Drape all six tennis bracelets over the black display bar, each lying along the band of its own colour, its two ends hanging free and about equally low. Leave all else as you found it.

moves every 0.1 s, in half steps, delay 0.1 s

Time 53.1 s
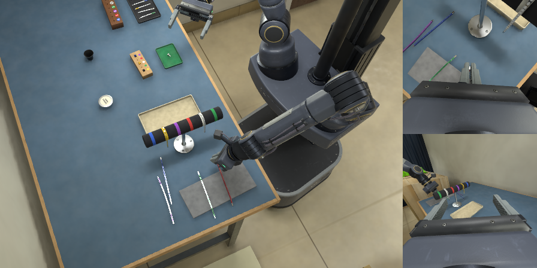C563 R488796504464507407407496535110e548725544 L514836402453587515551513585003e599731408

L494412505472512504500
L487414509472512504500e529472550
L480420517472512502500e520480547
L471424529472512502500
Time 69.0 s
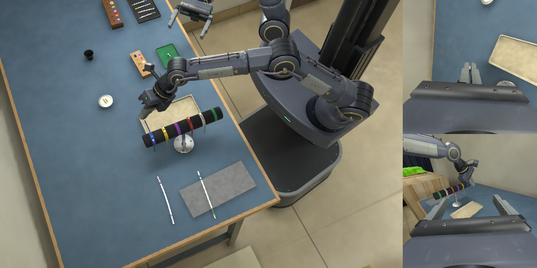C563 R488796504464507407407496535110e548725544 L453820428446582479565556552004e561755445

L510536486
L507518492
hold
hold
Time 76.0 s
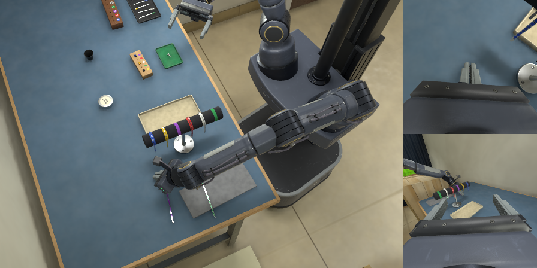C563 R488796504464507407407496535110e548725544 L464852390448580530549500587003e563775397

L502460501496502499500
L504434501487504501500
L504416501479506502500
L501406502475508501500
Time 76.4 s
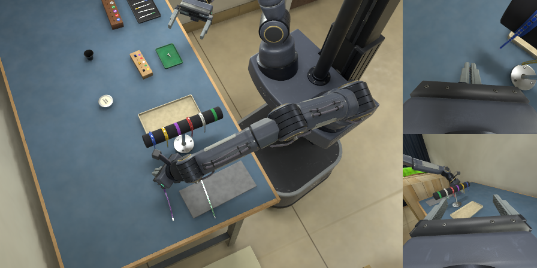C563 R488796504464507407407496535110e548725544 L464840390448582524552508585003e565766401

L501398504470510502500
L509400505468510501500
L521400508468510501500
L533410522468508501500
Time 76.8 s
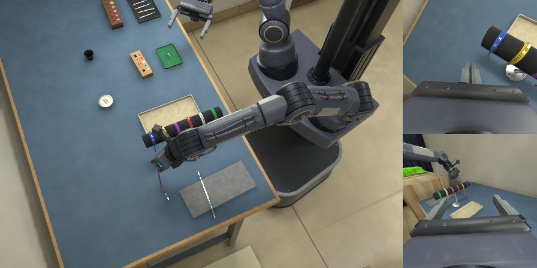C563 R488796504464507407407496535110e548725544 L466818391449585508558527577003e569752411

L544416542466510501500
L554428557468510501500
L561434563468510501500e570428562
L565446554471508500500
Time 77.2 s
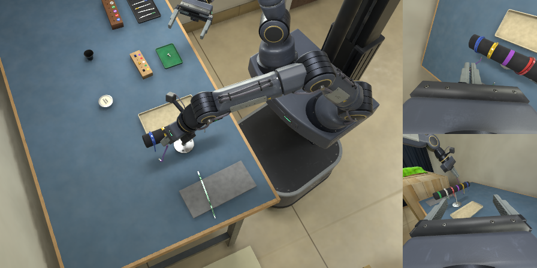C563 R488796504464507407407496535110e548725544 L477802403447585491563545563003e582735424

L562454545475508501500
L551466533481506501500
L535476523485504500500
L518488511
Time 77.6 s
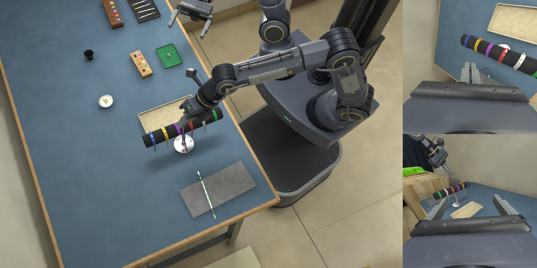C563 R488796504464507407407496535110e548725544 L487794410446582481565555552003e594727433

hold
hold
L504498499
hold
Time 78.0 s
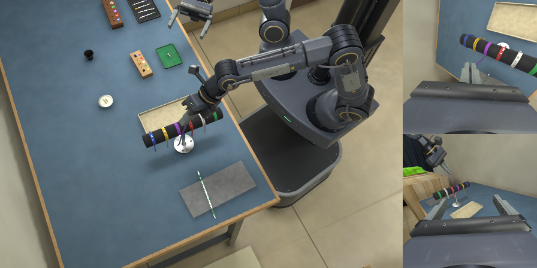C563 R488796504464507407407496535110e548725544 L488794411446582480565555552003e595727433

hold
hold
hold
hold
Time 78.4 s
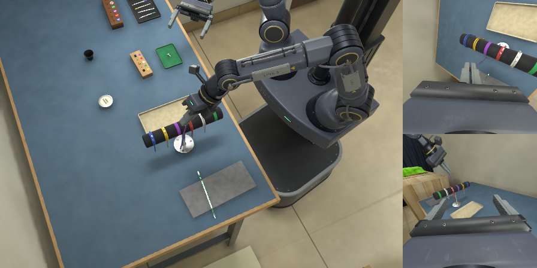C563 R488796504464507407407496535110e548725544 L488794411446582480565555552003e595726433

hold
hold
hold
hold
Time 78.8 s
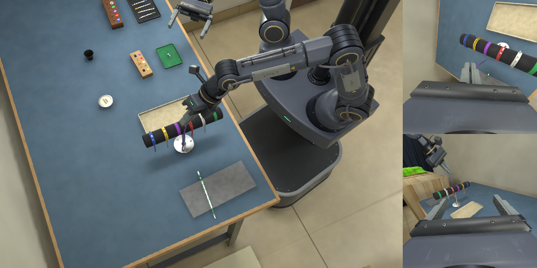C563 R488796504464507407407496535110e548725544 L488794411446582480565555552003e595727433

hold
hold
hold
hold
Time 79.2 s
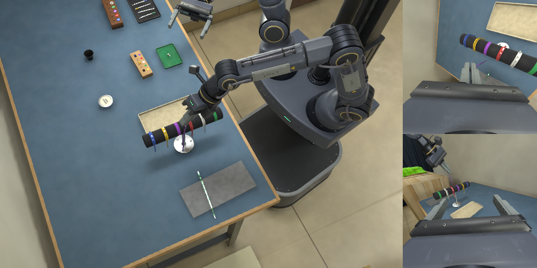C563 R488796504464507407407496535110e548725544 L488794411446582480565555552003e595727433

hold
hold
hold
L495500517
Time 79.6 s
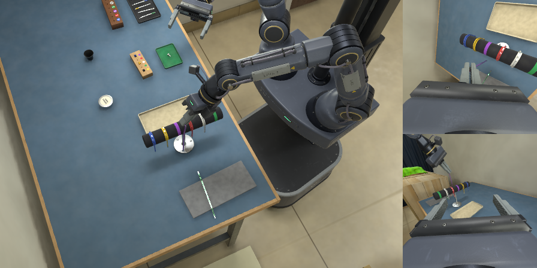C563 R488796504464507407407496535110e548725544 L488794411446582480565555552003e595727433

L486502535
L476506555
L470508568
L466518574
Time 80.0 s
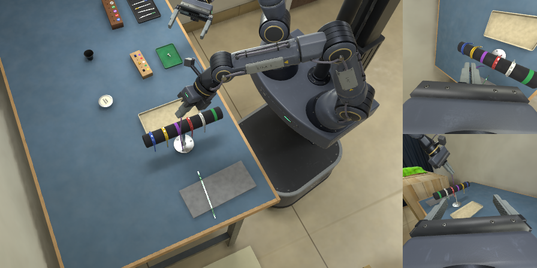C563 R488796504464507407407496535110e548725544 L483795422446582480565555552003e590729440

L467532570
L470548560
L473560549
L480568532500500500500
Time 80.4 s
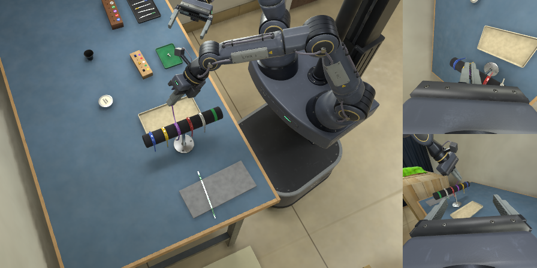C563 R488796504464507407407496535110e548725544 L475805435447582480565555552003e582734449

L490576520
L499570504
L507562492
L511546484
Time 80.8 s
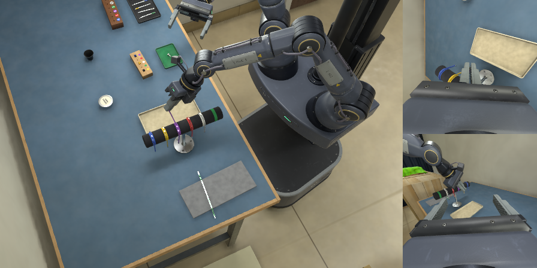C563 R488796504464507407407496535110e548725544 L474821437447582480565555552003e576739452

L510536486
L507520492
hold
hold
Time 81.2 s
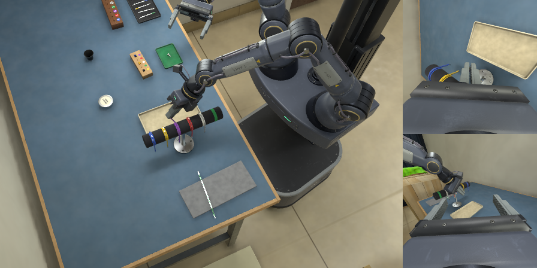C563 R488796504464507407407496535110e548725544 L475826435447582480565555552003e575740451

hold
hold
hold
hold
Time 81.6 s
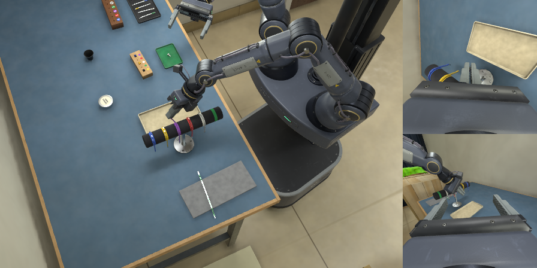C563 R488796504464507407407496535110e548725544 L475826435447582480565555552003e575740451

L502498501500500500515
hold
hold
hold
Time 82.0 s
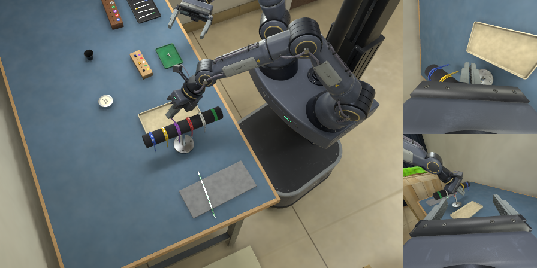C563 R488796504464507407407496535110e548725544 L475826435447582480565555552011e575740451

hold
hold
hold
hold
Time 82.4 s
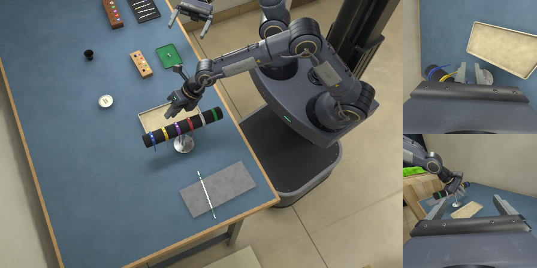C563 R488796504464507407407496535110e548725544 L475826435447582480565555552018e575740451

hold
hold
hold
hold
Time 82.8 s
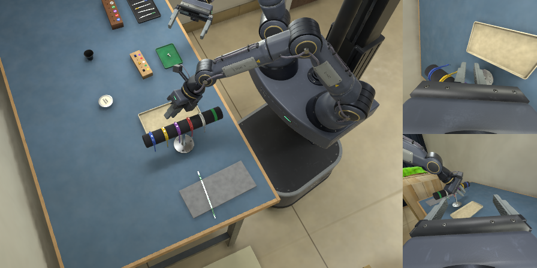C563 R488796504464507407407496535110e548725544 L475826435447582480565555552018e575740451

hold
hold
hold
hold
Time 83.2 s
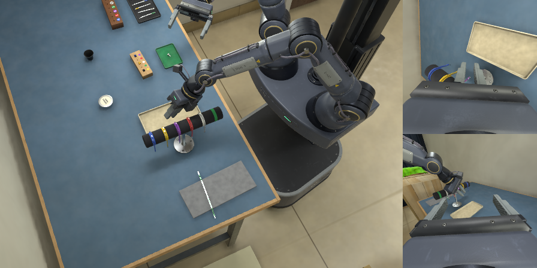C563 R488796504464507407407496535110e548725544 L475826435447582480565555552018e575740451

hold
hold
hold
L502496499
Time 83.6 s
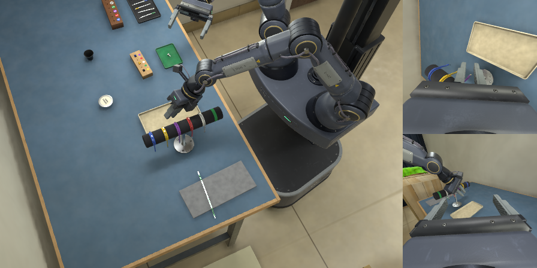C563 R488796504464507407407496535110e548725544 L475826435447582480565555552018e575740451

L502478499504498501500
L502456499508496500500
L505430497515494498500
L510416488520494497500
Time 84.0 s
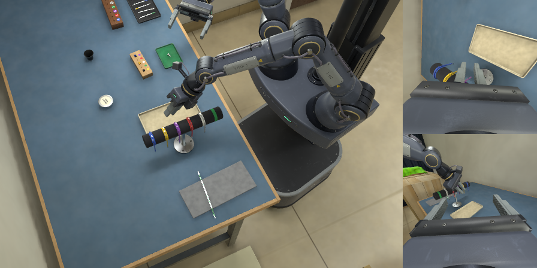C563 R488796504464507407407496535110e548725544 L475818435448584484564551557018e578737448

L527424464526492497500
L545446438528492498500
L555474424526492497500
L559496419524492496500
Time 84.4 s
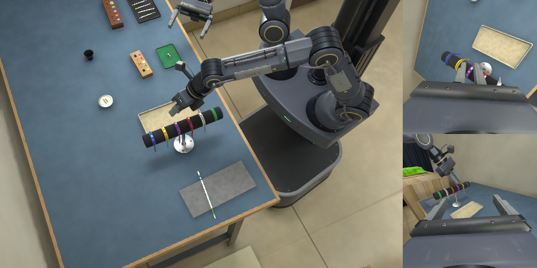C563 R488796504464507407407496535110e548725544 L483806423450587497561538570018e587731432

L559516417523494498500
L558532423523494498500
L556552429524492496500
L549566439524492496500e513516427
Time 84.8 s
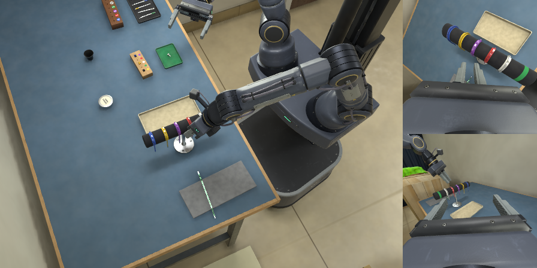C563 R488796504464507407407496535110e548725544 L496813406451587510557523579018e594730416

L543572446523492498500
L544578448521492498500
L541576451521494498500
L537568457520494497500
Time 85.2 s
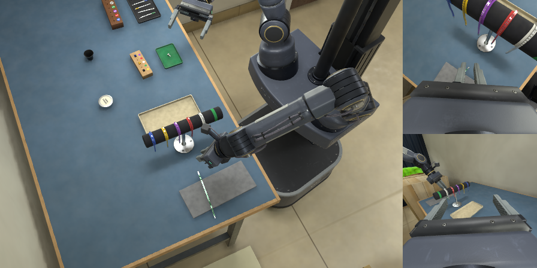C563 R488796504464507407407496535110e547725544 L504829395452585522553508584018e595736401

L531556463515496498500
L519538476511498499500
L512520489
L505504497502498501500
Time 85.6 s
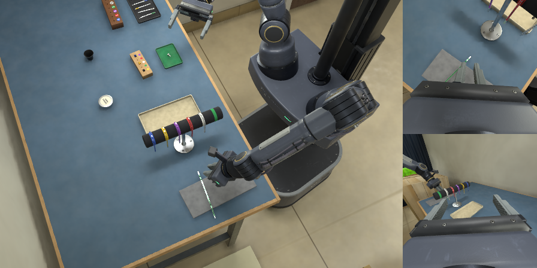C563 R488796503464507407407496535110e547725544 L509839389452583528551500586018e595741393

hold
hold
L493510504
L482522511
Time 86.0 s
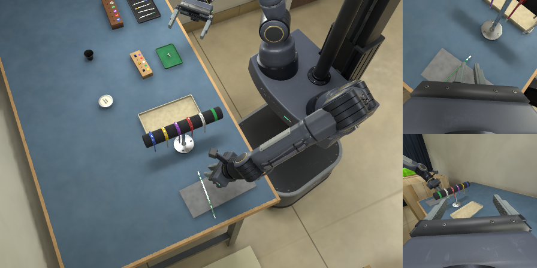C563 R488796504464507407407496535110e547725544 L508840389452583528551500586018e595742393

L472534517500502500500
L467540520
L469542520
L477534516
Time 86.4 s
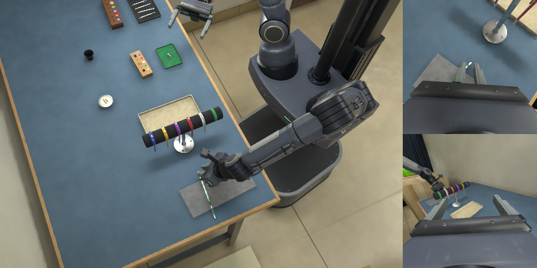C563 R488796504464507407407496535110e548725544 L501848393453583529552500586018e586748392

L487526509
L495520503
hold
L502502501
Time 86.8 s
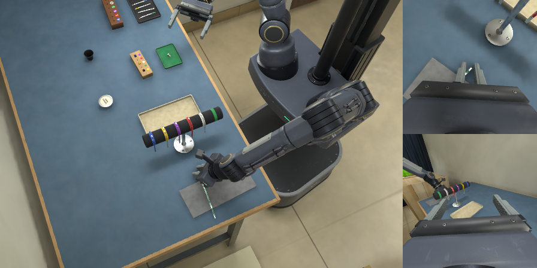C563 R488796504464507407407496535110e548725544 L499853395452583528551500586018e584751392

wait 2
L502502501498500499488
hold
L502500501
hold
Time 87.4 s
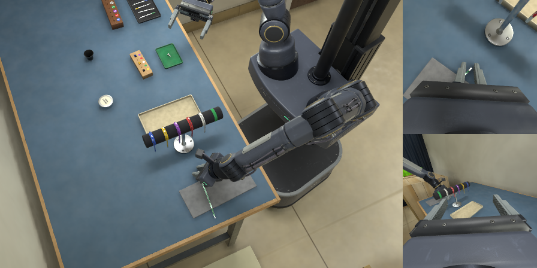C563 R488796504464507407407496535110e547725544 L499853395452583528551501586014e583751392

L502500501500500500500
hold
L502492501
L502474499
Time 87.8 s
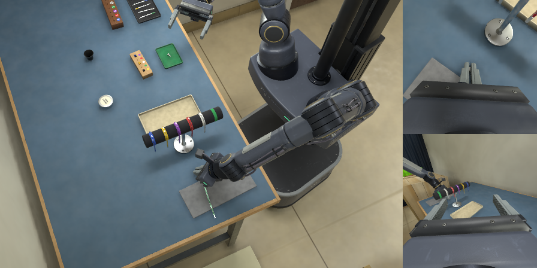C563 R488796504464507407407496535110e547725544 L499852395453583528551500586004e584750392

L503452497496502501500
L506434495489504501500
L506424493483506501500
L507418492481506501500
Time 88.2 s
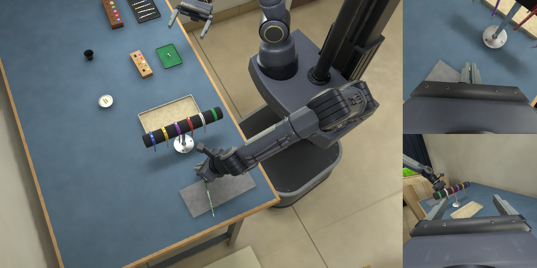C563 R488796504464507407407496535110e548725544 L500839394453585523554507584004e588742398

L507414492481506501500
L509414492481508501500
L512414495479508500500
L515414500477508502500
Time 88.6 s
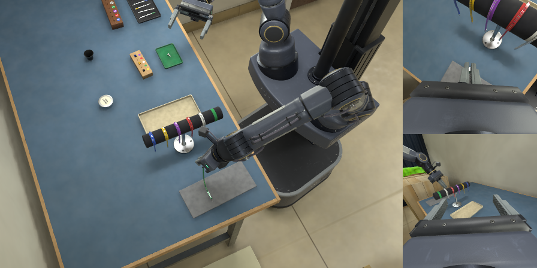C563 R488796504464507407407496535110e547725544 L502820392453587513558520579004e595733408

L516420515477508502500
L519426537477508502500
L524434553477508502500
L534446564477508502500
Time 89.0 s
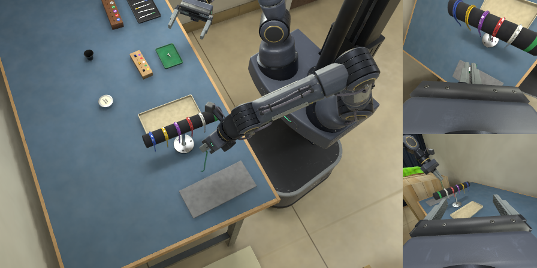C563 R488796504464507407407496535110e547725544 L506804399452588500562534570004e605725418

L541458568477508500500e557476541
L544468565479506500500e555482533
L543474567479506500500
L537480567481506501500
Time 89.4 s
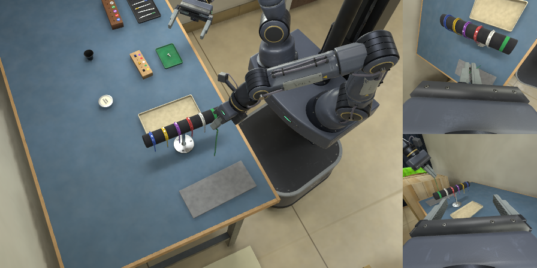C563 R488796504464507407407496535110e548725544 L514796414451586487565546560004e617721427

L528484560485506500500
L520486547489504501500
L511492532494502500500
L506496514
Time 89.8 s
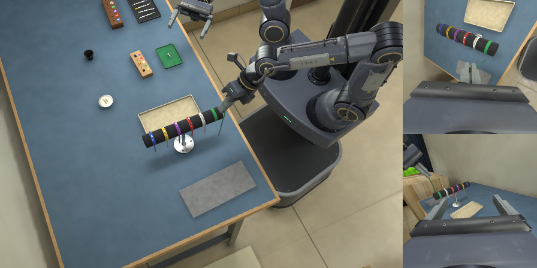C563 R488796504464507407407496535110e548725544 L519794425450585481567551554004e622719431

hold
hold
hold
hold
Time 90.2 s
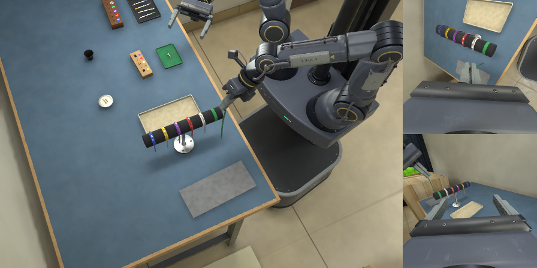C563 R488796504464507407407496535110e548725544 L519794425450585481567551554004e622719431

L502500501
L502502501
hold
hold
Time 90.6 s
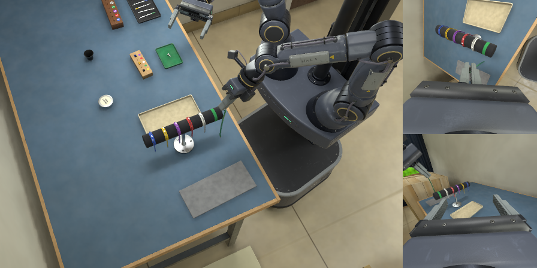C563 R488796504464507407407496535110e548725544 L519794425450585482567551554004e622719431

hold
hold
hold
hold
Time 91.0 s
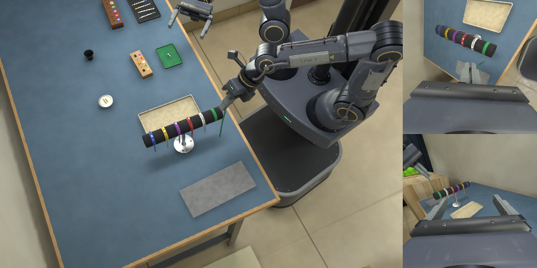C563 R488796504464507407407496535110e548725544 L519794425450585482567551554004e622719431

hold
hold
hold
hold
